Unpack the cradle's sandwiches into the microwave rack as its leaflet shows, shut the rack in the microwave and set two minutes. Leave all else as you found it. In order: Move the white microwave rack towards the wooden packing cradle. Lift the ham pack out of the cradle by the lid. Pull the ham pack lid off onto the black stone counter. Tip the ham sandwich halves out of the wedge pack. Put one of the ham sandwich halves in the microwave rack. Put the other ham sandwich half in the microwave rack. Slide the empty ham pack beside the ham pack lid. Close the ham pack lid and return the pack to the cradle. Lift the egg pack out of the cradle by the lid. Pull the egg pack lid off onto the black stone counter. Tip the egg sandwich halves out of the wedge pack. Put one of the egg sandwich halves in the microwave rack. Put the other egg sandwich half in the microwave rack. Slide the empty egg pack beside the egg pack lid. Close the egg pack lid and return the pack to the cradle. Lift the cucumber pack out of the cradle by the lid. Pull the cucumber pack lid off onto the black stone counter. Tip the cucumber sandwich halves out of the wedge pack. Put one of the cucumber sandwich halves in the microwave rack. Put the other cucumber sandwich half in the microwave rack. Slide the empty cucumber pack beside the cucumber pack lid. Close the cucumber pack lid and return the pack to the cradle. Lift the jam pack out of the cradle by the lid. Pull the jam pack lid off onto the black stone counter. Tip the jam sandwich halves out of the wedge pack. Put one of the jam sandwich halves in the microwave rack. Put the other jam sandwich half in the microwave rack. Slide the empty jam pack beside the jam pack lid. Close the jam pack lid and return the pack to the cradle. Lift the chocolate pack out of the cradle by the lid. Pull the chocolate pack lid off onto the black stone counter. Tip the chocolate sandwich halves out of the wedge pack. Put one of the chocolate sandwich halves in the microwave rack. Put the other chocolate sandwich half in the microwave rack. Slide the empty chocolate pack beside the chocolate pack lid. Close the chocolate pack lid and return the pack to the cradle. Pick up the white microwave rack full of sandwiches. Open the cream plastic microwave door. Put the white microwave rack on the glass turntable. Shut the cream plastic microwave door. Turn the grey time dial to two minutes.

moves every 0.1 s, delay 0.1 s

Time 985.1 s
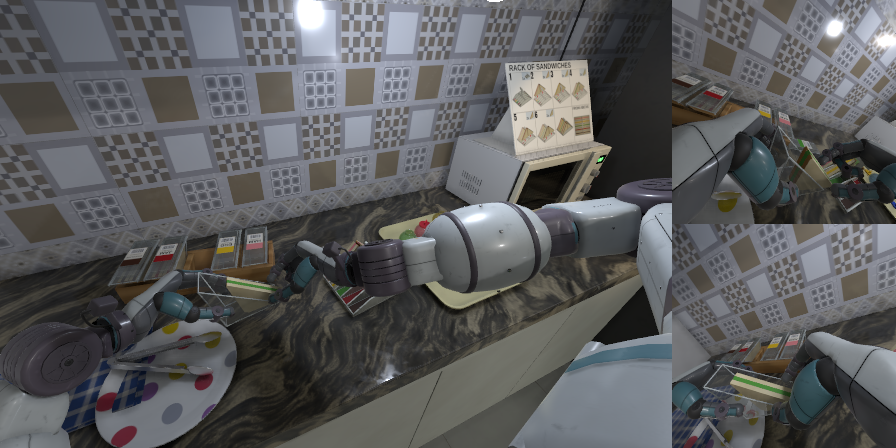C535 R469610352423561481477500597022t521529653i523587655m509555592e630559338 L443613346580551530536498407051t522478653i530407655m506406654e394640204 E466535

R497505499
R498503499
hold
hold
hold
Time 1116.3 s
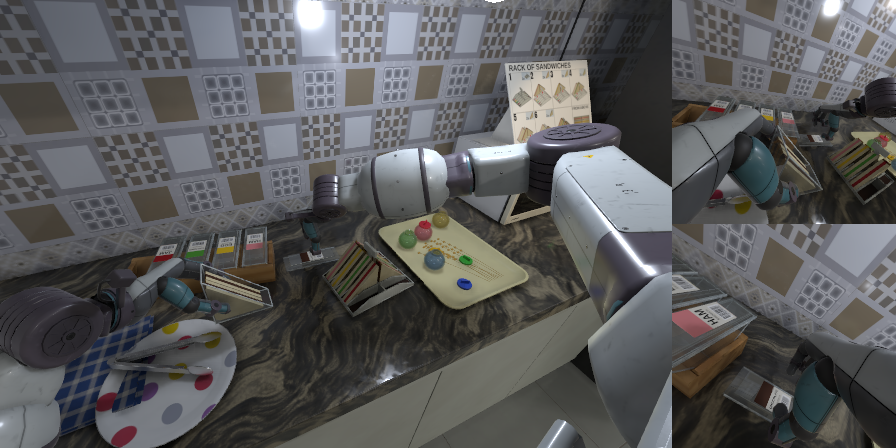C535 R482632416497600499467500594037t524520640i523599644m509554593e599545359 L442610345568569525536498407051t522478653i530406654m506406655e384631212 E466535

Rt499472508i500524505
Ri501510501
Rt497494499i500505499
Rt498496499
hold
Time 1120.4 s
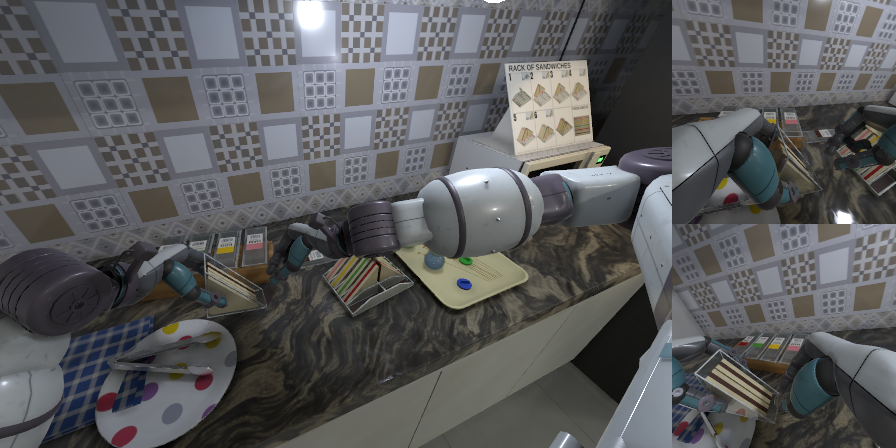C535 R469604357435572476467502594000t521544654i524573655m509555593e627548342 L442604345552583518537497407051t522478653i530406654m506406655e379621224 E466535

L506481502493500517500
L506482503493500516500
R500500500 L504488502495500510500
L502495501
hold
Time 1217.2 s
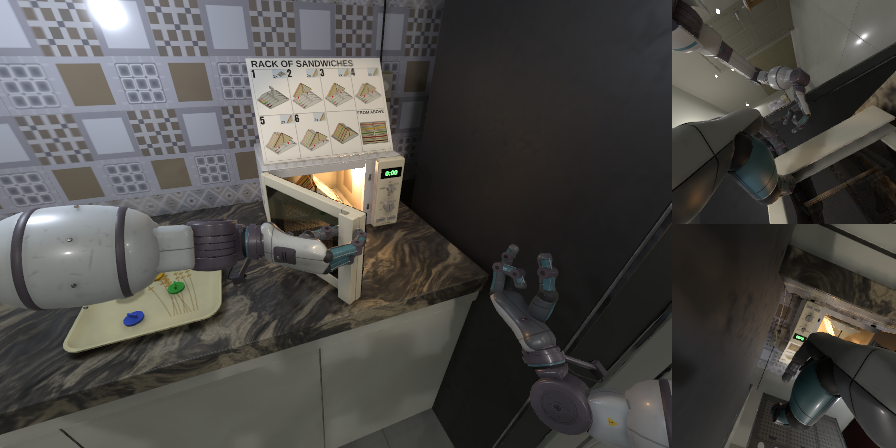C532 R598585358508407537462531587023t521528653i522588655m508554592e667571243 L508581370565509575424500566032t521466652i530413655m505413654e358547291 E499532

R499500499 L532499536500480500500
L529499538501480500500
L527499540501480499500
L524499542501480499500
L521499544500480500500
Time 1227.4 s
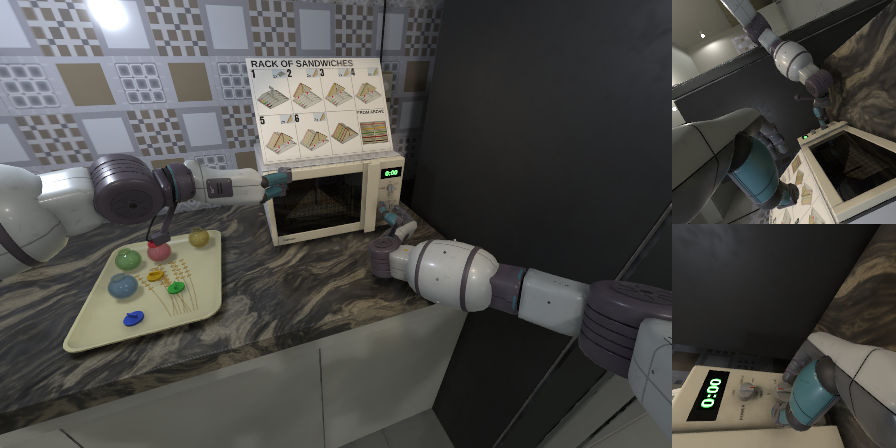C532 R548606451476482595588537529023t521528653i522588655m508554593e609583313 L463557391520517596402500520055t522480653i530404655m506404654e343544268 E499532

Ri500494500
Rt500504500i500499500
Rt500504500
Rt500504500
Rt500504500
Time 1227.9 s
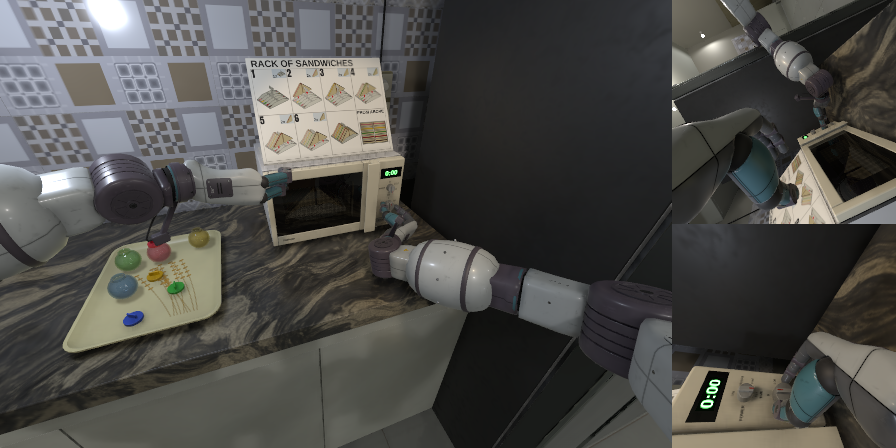C532 R548606451476482595588537529016t521533653i523585655m508554593e609583313 L463557391520517596402500520055t522480653i530404655m506404654e343544268 E499532

Rt500502500i501493499
Rt500506498i501488497m500500497
Rt501510497i502484496m500499496
Rt501511497
Rt501513496i502484496m500500496
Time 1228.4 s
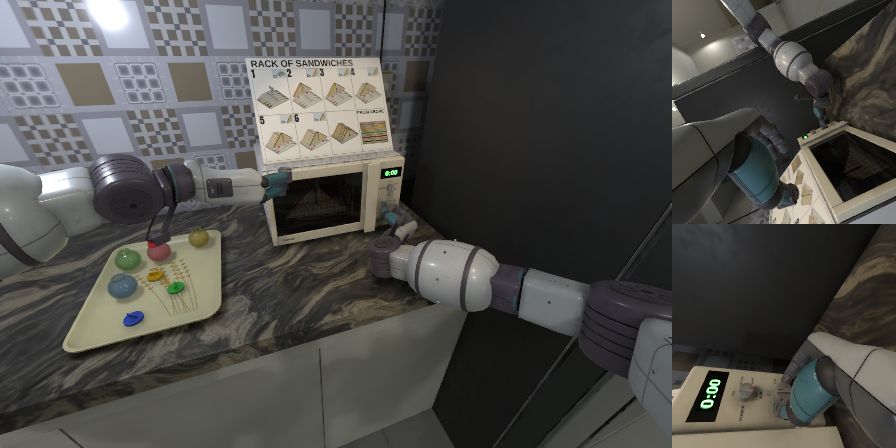C532 R548606451476482595588537529014t521535653i523583655m509554590e609583313 L463557391520517596402500520055t522480653i530404655m506404654e343544268 E499532

Rm500500496
R499500500500500501500t502515496i503482495m500500496
R499500500499500504500m500500496
R499500499497500508500m500500496
R499499499496500513500m500500496
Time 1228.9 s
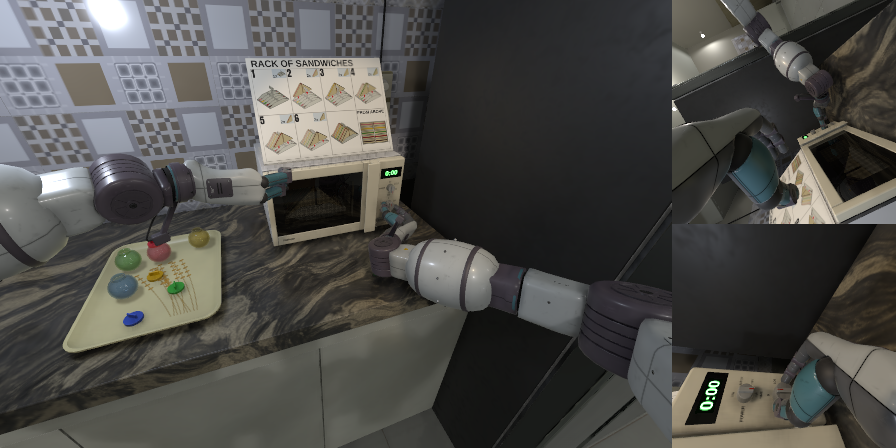C532 R548606451477482596587541529013t522535653i523583655m509554584e609583313 L463557391520517596402500520055t522480653i530404655m506404654e343544268 E499532

R499499499494500517500
R499499499494499518500t501515496m500501498
R499499499493499519500
R499499499493500519500
R499499499493500519500m500501499
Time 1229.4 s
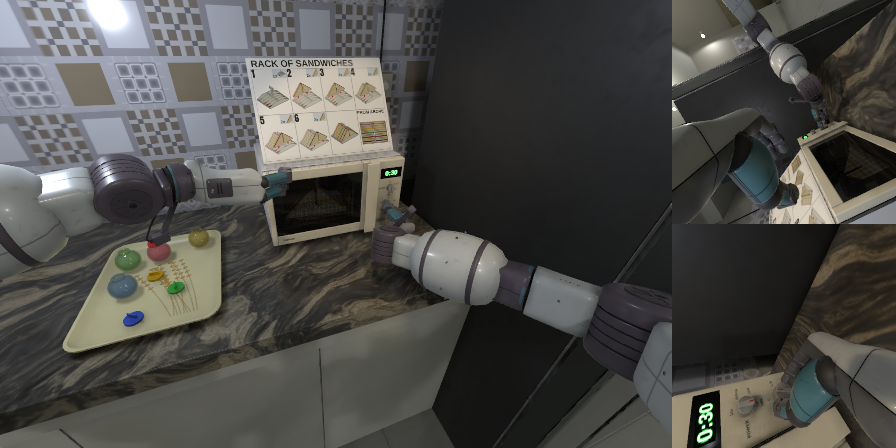C532 R548606451481486597570567524013t522535653i523583655m509555580e611583312 L463557391520517596402500521055t522480653i530404655m506404654e343544268 E499532

R499499499494500518500
R499499499494499518500
R499499499493499519500
R499499499493500519500
R499498499493500518500
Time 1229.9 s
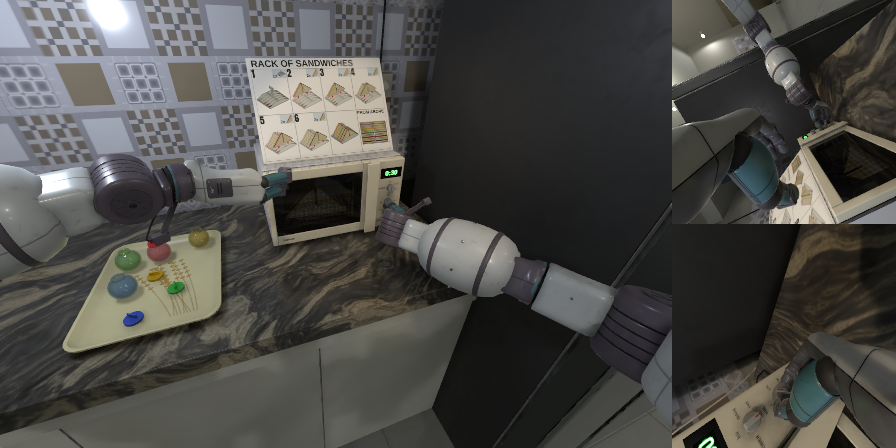C532 R548606451485491598544589515014t522535653i523583655m509555579e614584310 L463557391520517596402500521055t522480653i530404655m506404654e343544268 E499532

R499498499494499518500
R499498499494499519500
R499498499493500519500
R499498499493500519500
R499498499494499518500
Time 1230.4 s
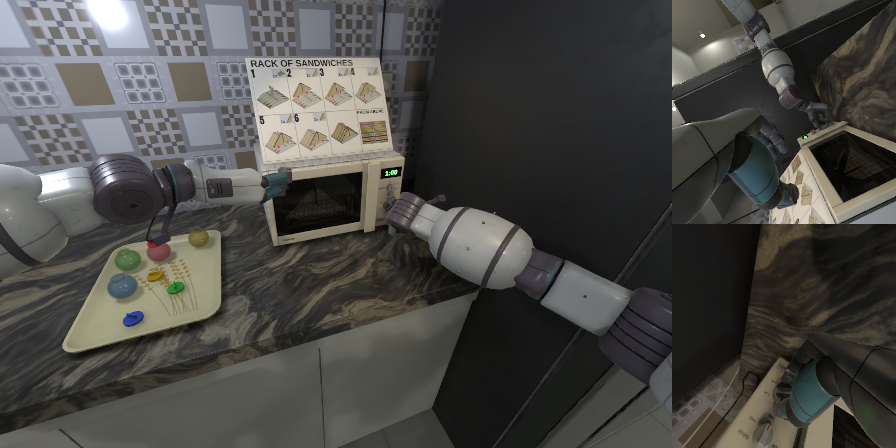C532 R548606451487498599512599504014t522535653i523583655m509555579e616584308 L463557391520517596402500520055t522480653i530404655m506404654e343544268 E499532

R499499499494499518500
R499498499494499519500
R499498499493499519500
R500498500494499518500
R500498500494500518500
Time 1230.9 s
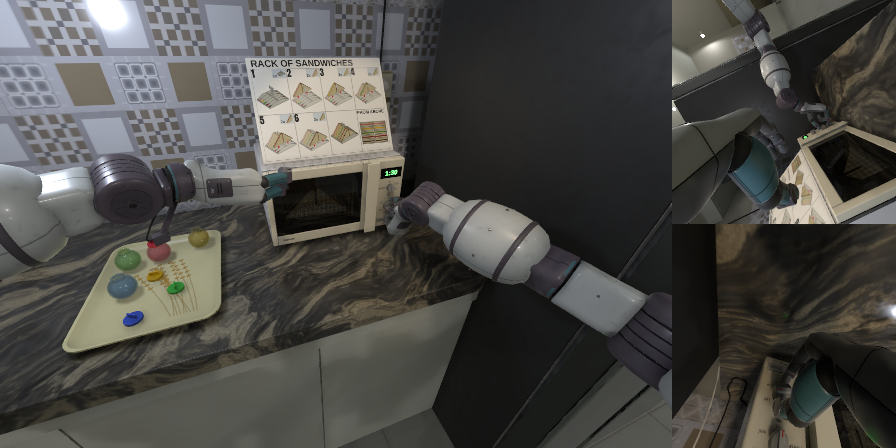C532 R548606451486505599479598493014t523535653i523583655m509555579e619584306 L463557391520517596402500520055t522480653i530404655m506404654e343544268 E499532

R499498499494500519500
R499498499493500519500
R500498500494499518500
R500498500494499518500
R500498499494500519500
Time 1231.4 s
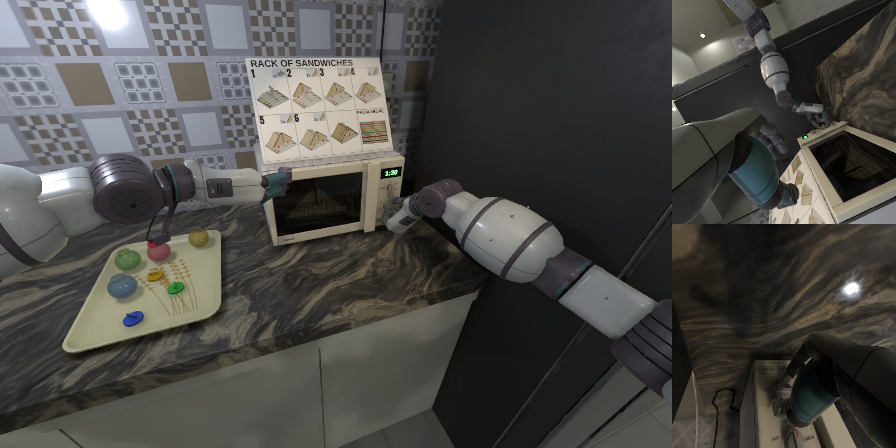C532 R548606451484511598449584482014t523535653i523583655m509555579e620586305 L463557391520517596402500520055t522480653i530404655m506404654e343544268 E499532

R500498499494500519500
R500498500495499518500
R500498500496499514500 L500500499
R499499499497500510500
R499499499498500506500
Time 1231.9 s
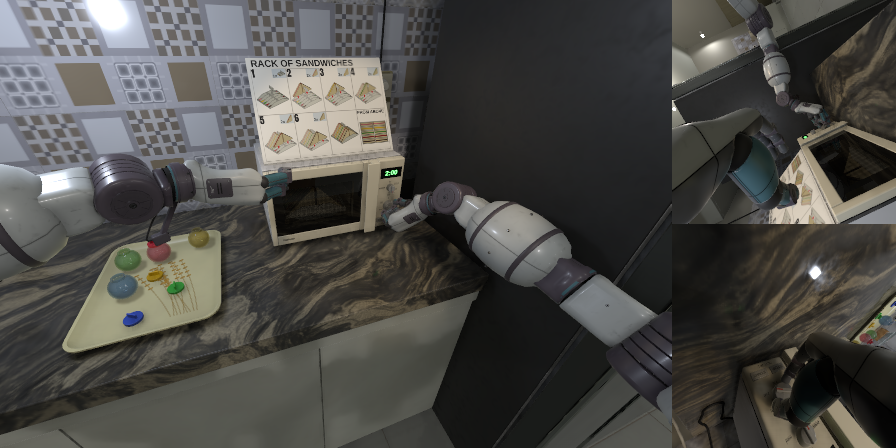C532 R548606451480515597427564475014t523535653i523583655m509555579e619590303 L463557391520517596402500520055t522480653i530404655m506404654e343544268 E499532

hold
R499499499500500501500
hold
hold
Rt500508498i501491498
Rt499500500i500500501
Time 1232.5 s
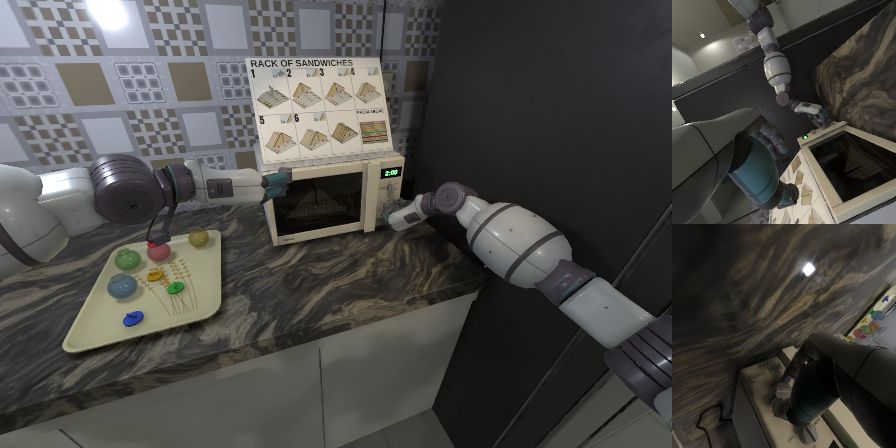C532 R548607451479515597424560474014t523535653i524583655m509555579e619592302 L463558391520517596402500520055t522480653i530404655m506404654e343544268 E499532

Rt500499500i500501500
hold
Rt499500500i500500499
Rt500499500i500501500
Rt499495500i499505500m500500501
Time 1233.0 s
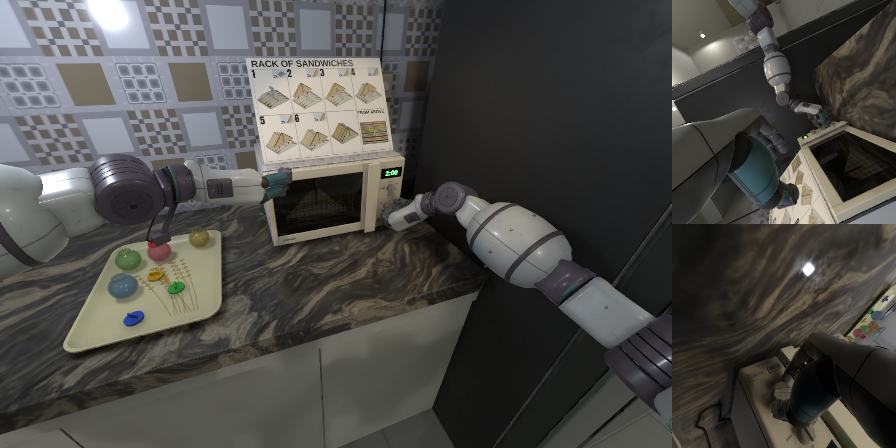C532 R548606451479515597424560474018t523532653i524585655m509555579e619592303 L463558391520517596402500520055t522480653i530404655m506404654e343544268 E499532

Rt498490500i498509500m500499506
Ri498507500m500500507
Rt499495500m500500507
Rm500500507
Rm500499506
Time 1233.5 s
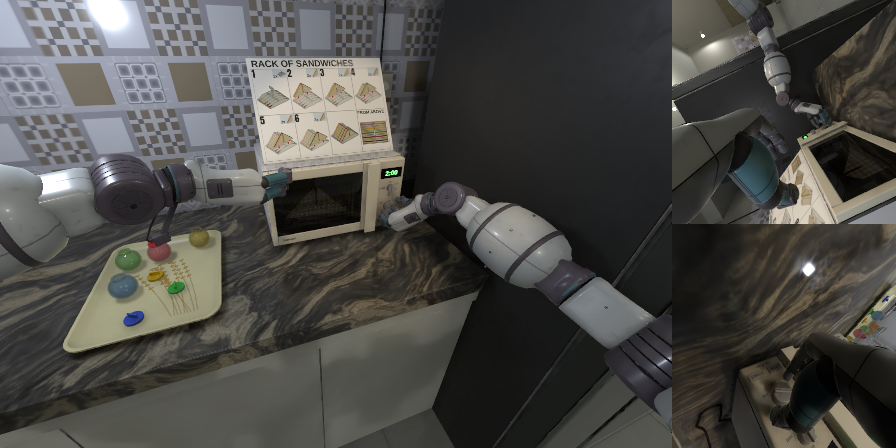C532 R548606451479515597424560474031t522523653i522593655m509555587e619592303 L463558391520517596402500520055t522480653i530404655m506404654e343544268 E499532

R502499495m500500503
R504498487m500500502e514497491
R502494476m500500502
R496489467
R487485461
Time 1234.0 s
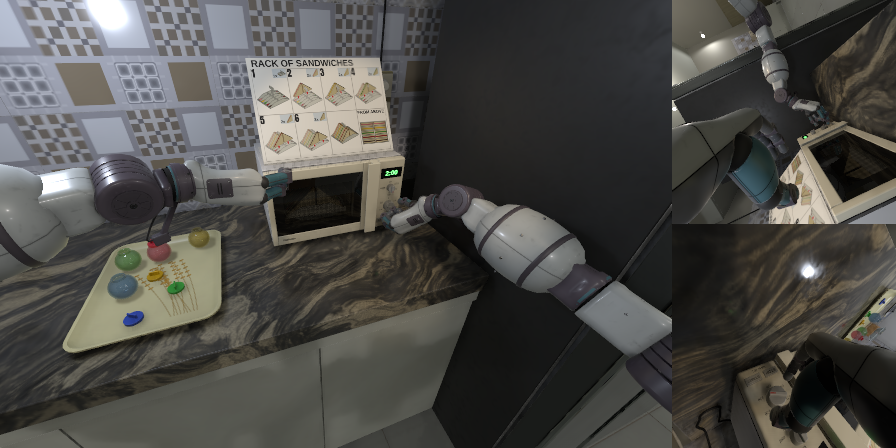C532 R549605444479515597424560474030t522523653i521593655m509554592e624591299 L463558391520517596402500521055t522480653i530404655m506404654e343544268 E499532

R478480459
R472477458
R470476457
R474479462
R480484471
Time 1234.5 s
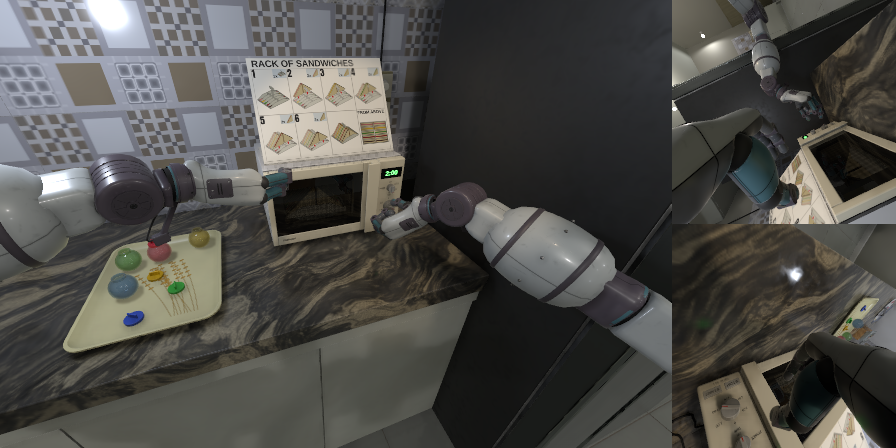C532 R537595423480515597424560475030t522523653i521593655m509554593e633589292 L463558391520517596402500521055t522480653i530404655m506404654e343544268 E499532

R487489482
R493494490
R497498496
hold
hold
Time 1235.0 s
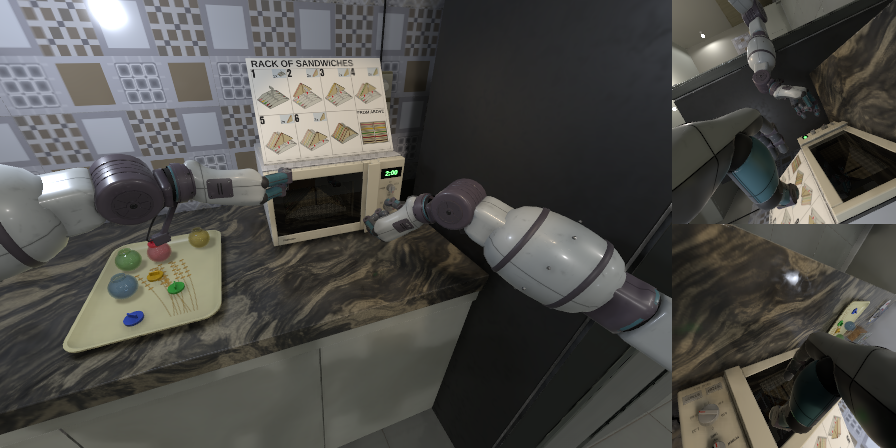C532 R532591415479515597424560474030t522523653i521593655m509554593e635589290 L463558391520517596402500520055t522480653i530404655m506404654e343544268 E499532

hold
hold
hold
hold
hold
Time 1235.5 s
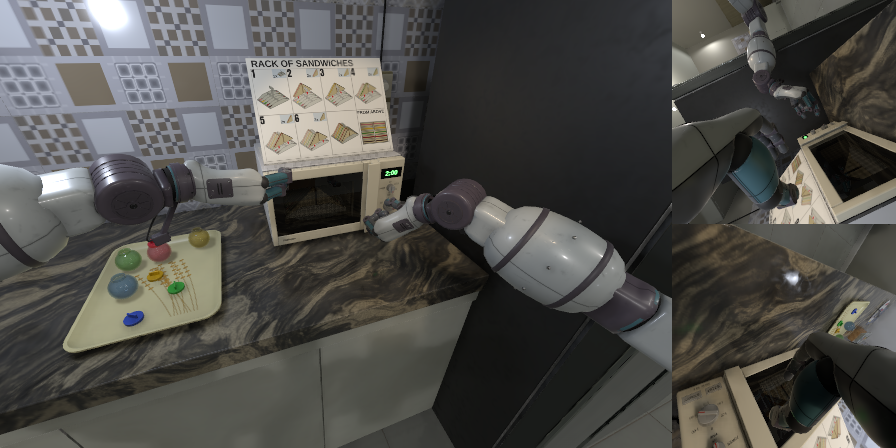C532 R532591416479515597424560474030t522523653i521593655m509554593e635589291 L463558391520517596402500520055t522480653i530404655m506404654e343544268 E499532

hold
hold
hold
hold
hold
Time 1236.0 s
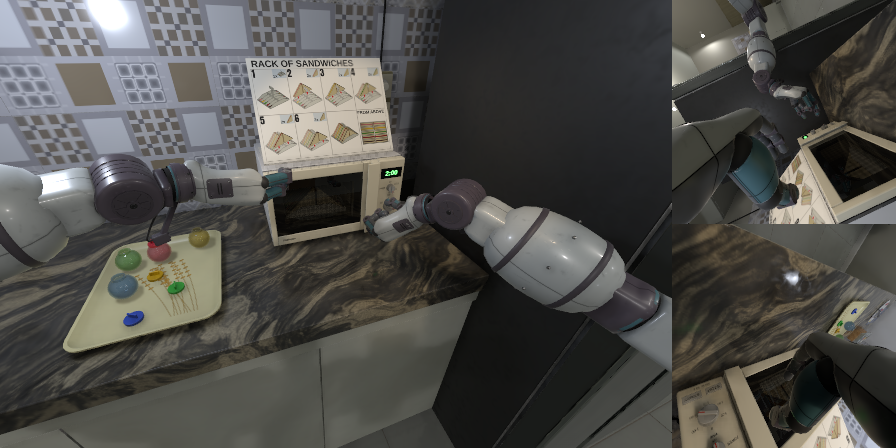C532 R532591416479515597424560474030t522523653i521593655m509554593e635589291 L463558391520517596402500520055t522480653i530404655m506404654e343544268 E499532

hold
hold
hold
hold
hold
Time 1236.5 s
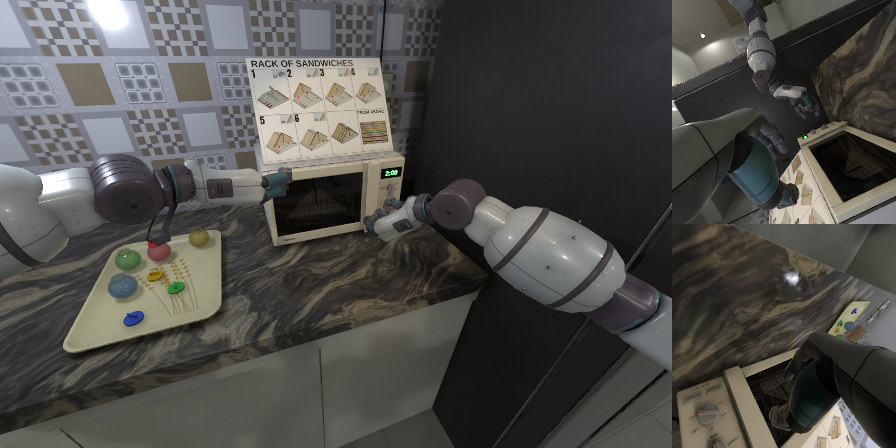C532 R532591416479515597424560474030t522523653i521593655m509554593e635589291 L463558391520517596402500520055t522480653i530404655m506404654e343544268 E499532

done
